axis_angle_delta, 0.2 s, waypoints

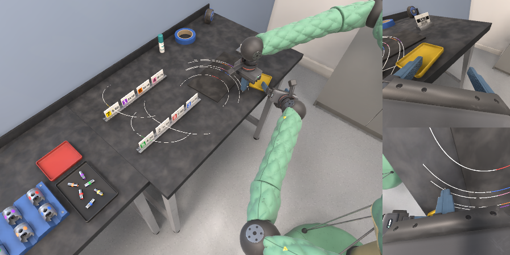R 558 -608 20, -1 -2 -100, 78 -62 0, 0. L 413 -646 -2, 20 -91 -36, -94 -9 -32, 110. Camera 675 193 826, 9 -56 -82, -99 -14 -1

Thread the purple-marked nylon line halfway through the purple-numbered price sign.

right position: 0.4 0.2 0.1; rotation: 0.68 -0.71 0.18 0.4; gripper: 0.0
left position: -0.2 -0.3 -1.8; rotation: 0.38 0.90 -0.19 5.4
